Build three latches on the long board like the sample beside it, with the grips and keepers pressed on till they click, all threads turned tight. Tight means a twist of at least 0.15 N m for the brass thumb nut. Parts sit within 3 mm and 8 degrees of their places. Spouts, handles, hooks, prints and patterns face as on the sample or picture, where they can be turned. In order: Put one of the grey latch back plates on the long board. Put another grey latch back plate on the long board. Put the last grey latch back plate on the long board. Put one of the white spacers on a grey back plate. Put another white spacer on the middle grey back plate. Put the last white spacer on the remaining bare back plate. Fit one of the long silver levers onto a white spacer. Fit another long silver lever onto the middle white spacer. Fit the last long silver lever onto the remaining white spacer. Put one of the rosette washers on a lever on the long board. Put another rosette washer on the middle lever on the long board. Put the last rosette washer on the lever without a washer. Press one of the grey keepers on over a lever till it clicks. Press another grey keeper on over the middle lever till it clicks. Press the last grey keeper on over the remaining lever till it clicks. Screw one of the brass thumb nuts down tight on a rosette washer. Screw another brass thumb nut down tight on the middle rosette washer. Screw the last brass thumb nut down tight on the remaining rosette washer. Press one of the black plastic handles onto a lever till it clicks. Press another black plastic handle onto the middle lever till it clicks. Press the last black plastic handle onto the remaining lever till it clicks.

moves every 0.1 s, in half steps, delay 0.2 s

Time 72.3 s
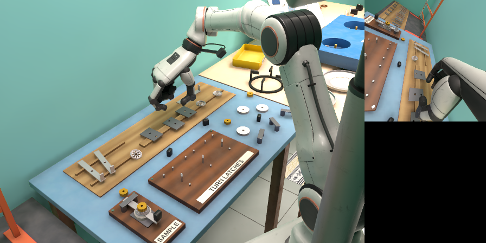C535 R489666504500600500411500455028t523532655i523601656m509562605r486557594l470555585e556576430

R502518498500478500500
R502520498500478498500
R499518496500478500500
R500520498500480500500
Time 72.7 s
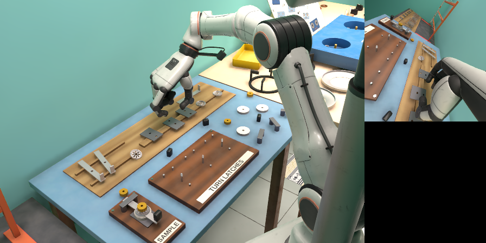C535 R489671504499600501420500440028t523532655i523601656m509562605r486557594l470555585e553581434

R502518500500480500500
R502516500500482500500
R502514500500486498500
R502508498500490498500
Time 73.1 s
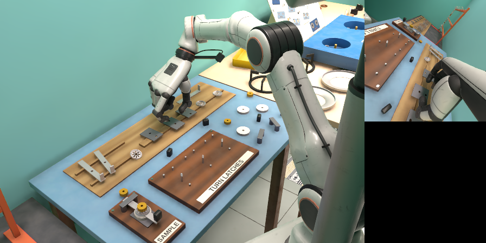C535 R488675503499600500430500428028t523532655i523601656m509562605r486557594l470555585e550585438

R500504498500494500500
R502500498
R502500500500498500500
hold
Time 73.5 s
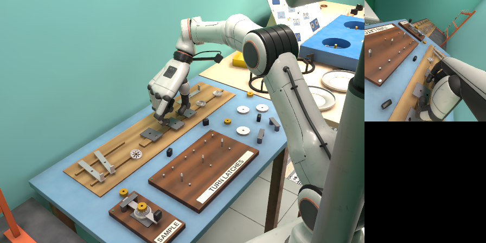C535 R488677503500600500435500424028t523532655i523601656m509562605r486557594l470555585e548588440

hold
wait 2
R502502500500502500500
R502504500
R502508500
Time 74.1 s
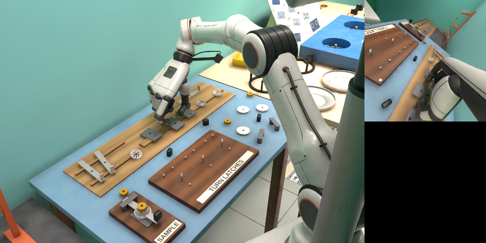C535 R488677503500600500436500423028t523532655i523601656m509562605r486557594l470555585e548588441

R500508498
R500510498
R502510498
R502508500
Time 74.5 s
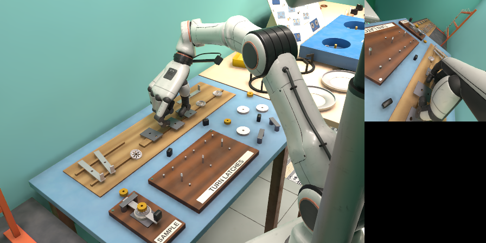C535 R488679504500600500435500424028t523532655i523601656m509562605r486557594l470555585e548589441

R502504500
R502504500
R502504500
R502504500
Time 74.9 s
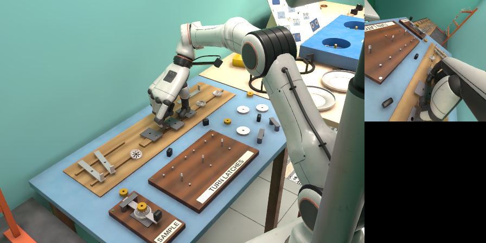C535 R488681503500600500435500424028t523532655i523601656m509562605r486557594l470555585e548589441

R500504498
R500502498
R502498500
hold
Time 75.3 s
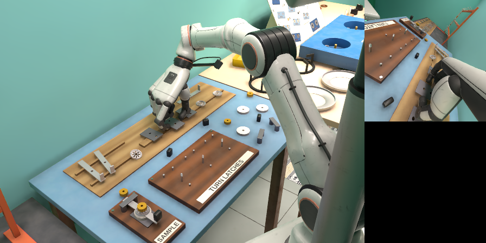C535 R488682504500600500435500424028t523532655i523601656m509562605r486557594l470555585e548590442

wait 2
Ri500501501
hold
Rt501505500i500498501
Rt501508500i500495500
hold
Ri501495500
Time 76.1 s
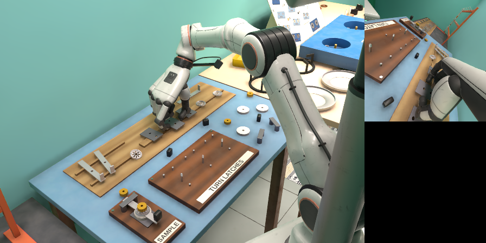C535 R488682504500600500435500424027t523533655i523601657m509562605r486557594l470555585e548590442

Rt499499499i500498499
Rt500502498i501495498m500500497r500501497l501501498
Rt501506497i501493497m500499495r500500496l501501496
Rt501507498r500500496
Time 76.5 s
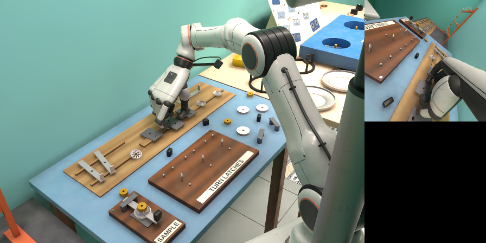C535 R488682504500600500435500424021t524537655i524597657m509562605r486557594l470555585e548590442

Rt501508498i501493498m500500495r500500496l501501496
Rm500500495r500500496l501501497
Rm500500496r500501496l501501497
Rm500500496r500501496l500501497
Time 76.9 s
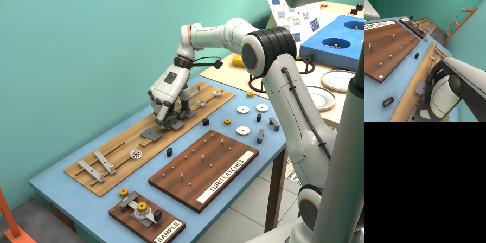C535 R488682504500600500435500424021t524536654i524597656m509561600r486557589l470557580e548590442

Rm500500496r500501496l500500497
R502498498m500500496r499501496l500501497
R502492498500502500500m500501497r499501497l500501497
R502484498498506500500
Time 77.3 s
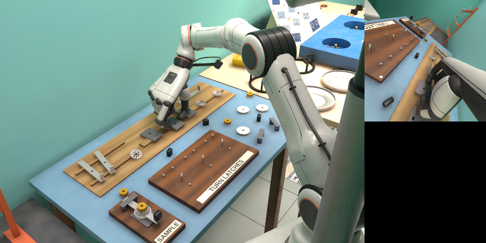C535 R488682504500600500435500424021t524536655i524597656m509561594r486558583l470558576e548590442

R501470494500518500500m500502498r500502498
R503462485500530500500
R503460477500536500500
R505468474500538500500
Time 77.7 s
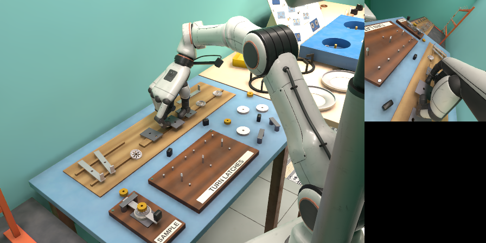C535 R488679503500600499430500428022t524537655i524597656m509563590r486559580l469559573e549587440

R506476472500538500500
R506480470500538502500
R505484468500536502500
R505486468502538500500
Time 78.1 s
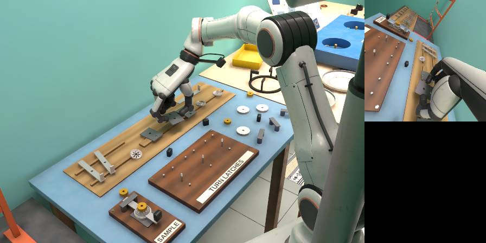C535 R489673498501600499413500451022t524537655i524597656m509563589r486560580l469559573e554576429

R503488469502538500500
R503488469500536502500
R505490468500536502500
R505492468500536500500
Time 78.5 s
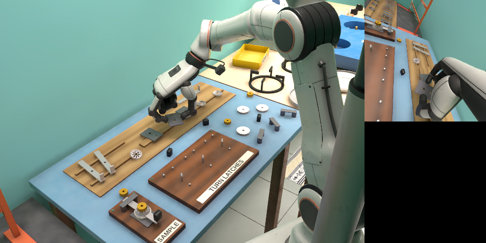C535 R489670492501600500402500478022t524537655i524597656m509563589r486560580l469559573e560568416

R505492466500538500500
R505494466502538500500
R505494468502536500500
R503494469500536500500
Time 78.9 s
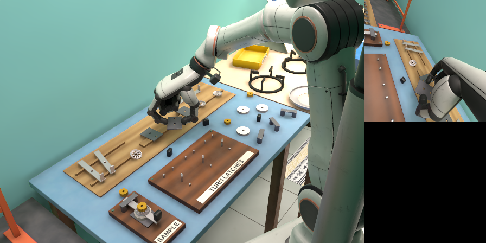C535 R490669485500600499400500506022t524537655i524597656m509563589r486560580l469559573e564562403

R503494469500536500500
R505496466500538500500
R505496468502538498500
R505496468502536498500
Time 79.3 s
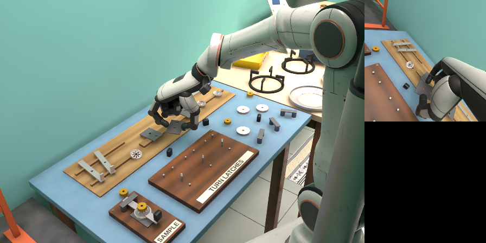C535 R491668478500600499406500534022t524537655i524597656m509563589r486560580l469559573e569560391

R504498470500536498500
R504500472500532500500
R505498474500530500500
R505498476500530498500
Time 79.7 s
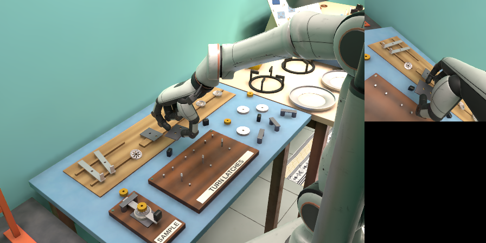C535 R492668471500600499419501559022t524537655i524597656m509563589r486560580l469559573e575559380

R503498477500530498500
R503498477500530498500
R505498476500530500500
R505500476500532498500
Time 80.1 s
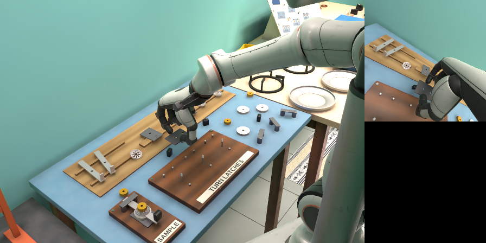C535 R492668466500600499434500575022t524537655i524597656m509563589r486560580l469559573e580559375

R504498472500536498500
R504498470502538498500
R504498470502540500500
R504498470500538500500
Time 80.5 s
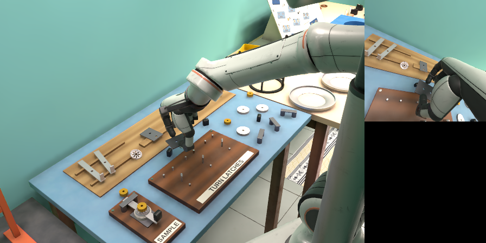C535 R492668460500600499454501589022t524537655i524597656m509563589r486560580l469559573e584559372

R504498470500538498500
R503498469500540498500
R503500469498540498500
R505502468498538498500
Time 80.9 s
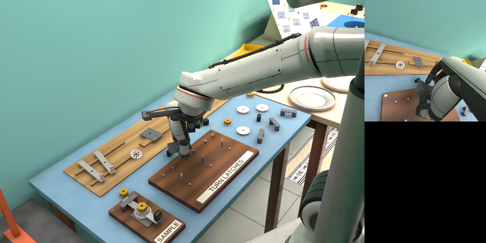C535 R493667454499600500481500598022t524537655i524597656m509563589r486560580l469559573e585560374

R505502468498538498500
R503500469498538498500
R503502469496538499500
R505504468496538499500
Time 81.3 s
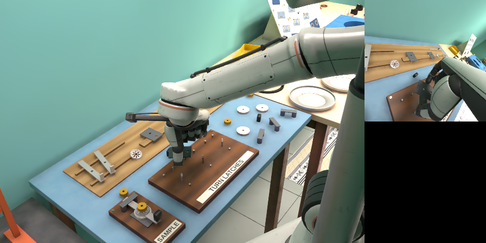C535 R494667447499600501510499599022t524537655i524597656m509563589r486560580l469559573e583559377

R505506468498538498500
R503506467498538498500
R503508469495538497500
R506510470495536497500
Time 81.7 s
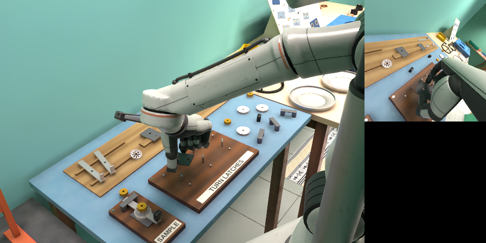C535 R494668441499600501538499593022t524537655i524597656m509563589r486560580l469559573e576559380

R505514474496532499500
R504514481498524500500
R504512491498516498500
R502508498498508498500
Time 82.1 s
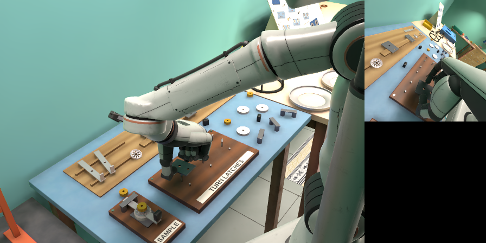C535 R495670435500600501561500579022t524537655i524597656m509563589r486560580l469559573e569559382

hold
R502500500498500500500
hold
hold
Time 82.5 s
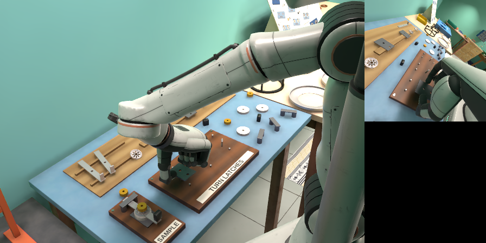C535 R495672433500600500567500575022t524537655i524597656m509563589r486560580l469559573e565559383

hold
hold
R502498502
hold
R502500502
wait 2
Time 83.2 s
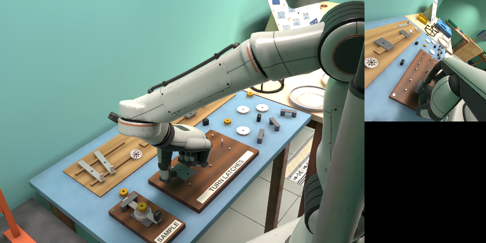C535 R495672433500600500567500575022t524537655i524597656m509563589r486560580l469559573e566559383

hold
R504500499
R506504499
R506504499
hold
R502500500
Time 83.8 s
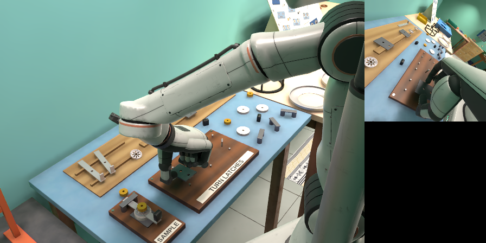C535 R496673433500600500567500575022t524537655i524597656m509563589r486560580l469559573e566559383

R502502502
R502504502
hold
R500502500
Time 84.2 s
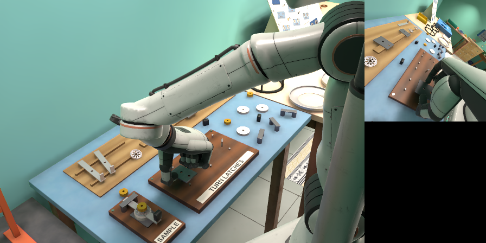C535 R496673433500600500567500575022t524537655i524597656m509563589r486560580l469559573e566559383

R500504500
R502506500
R502508502
R502508502
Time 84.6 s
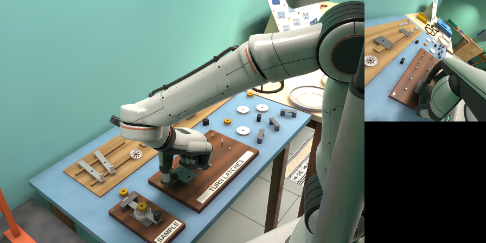C535 R496674433500600499567500575022t524537655i524597656m509563589r486560580l469559573e565559383

R502510500
R502510500
R502510500
R502508502
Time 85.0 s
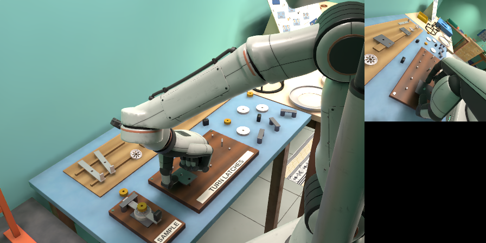C535 R496676433500600500567500575022t524537655i524597656m509563589r486560580l469559573e564559383

R502508502
R502508500
R502510500
R500508500
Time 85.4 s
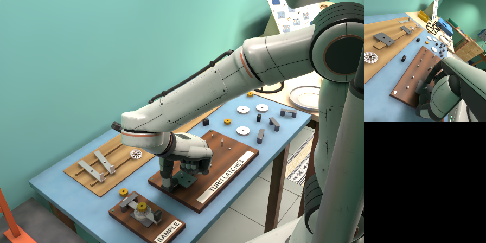C535 R496679433500600500567500575022t524537655i524597656m509563589r486560580l469559573e563560383

R500508502
hold
R502498500
hold
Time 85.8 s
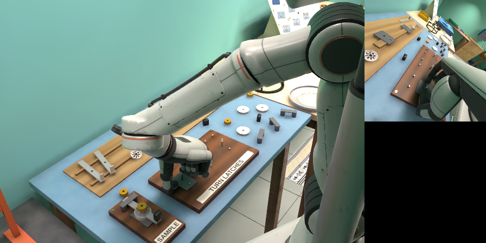C535 R496681433500600499567500575022t524537655i524597656m509563589r486560580l469559573e561560384

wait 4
Rt501507498i501493498r499501499l500501500
Rt500503499i500497499l500501500
R502498502t500499500i500501500r500499500l500499500
Rr501499500l501499500
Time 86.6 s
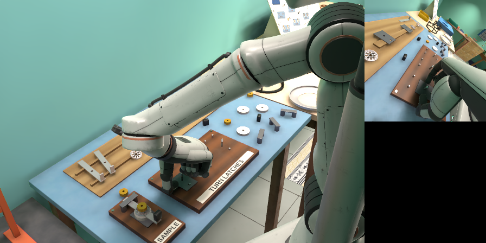C535 R496681433500600499567500575022t524537655i524597656m509563589r486561579l469559572e562560384

Rt500498500i500502500
Rt499496500i499504500m500499505r500499502l501498503
Rm500498509r500498509l500499505
Ri500502500m500498510l500499504
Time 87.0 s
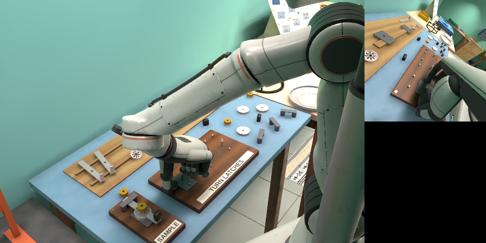C535 R496681433500600499567500575024t524536655i524598656m509563589r486560580l469559572e562560384

Rm500500509r499499504l501498507
Rm500501506r499500503
Rm500501504r500500503l501499506
Rr500500503l501500503
